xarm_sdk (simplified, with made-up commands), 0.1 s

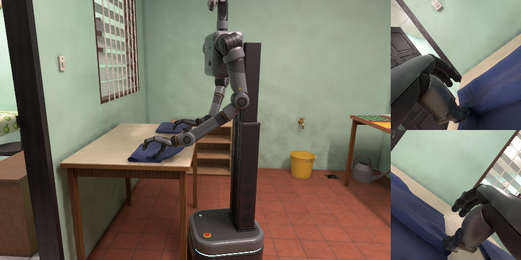R 287 -223 65, 65 -14 -74, 72 -18 67, 52, tips 17 13 124, 27 81 125, 6 81 124, -16 81 122. L 476 163 56, 65 -15 -75, -73 17 -66, 52, tips 17 -12 123, 27 -81 125, 6 -81 124, -16 -81 121. Base. Camera 461 1630 520, -15 -96 -23, -99 16 0
right.set_servo_cartesian([286.6, -222.8, 65.5, 138.1, -0.8, 77.0])
right.set_gripper_position(461)
right.move_thumb(16.9, 12.6, 123.7)
right.move_index(26.7, 81.3, 125.0)
right.move_middle(5.6, 81.1, 124.2)
right.move_ring(-15.6, 81.1, 121.5)
left.set_servo_cartesian([475.9, 163.5, 55.9, -138.4, -0.2, -103.2])
left.set_gripper_position(464)
left.move_thumb(16.9, -12.4, 123.1)
left.move_index(26.7, -81.2, 124.7)
left.move_middle(5.6, -81.4, 124.1)
left.move_ring(-15.7, -81.2, 120.9)
base.move(0.0, 0.0, 0.0)

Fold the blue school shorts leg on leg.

right.set_servo_cartesian([281.7, -221.5, 65.3, 138.6, -0.8, 77.0])
right.set_gripper_position(467)
right.move_thumb(16.7, 11.7, 123.5)
right.move_index(26.3, 82.0, 124.4)
right.move_middle(5.6, 81.3, 124.2)
right.move_ring(-16.0, 81.9, 121.4)
left.set_servo_cartesian([470.0, 165.0, 55.8, -138.9, -0.2, -103.2])
left.set_gripper_position(463)
left.move_thumb(16.8, -12.4, 123.1)
left.move_index(26.4, -81.8, 124.6)
left.move_middle(5.6, -81.6, 124.1)
left.move_ring(-16.0, -80.9, 121.4)
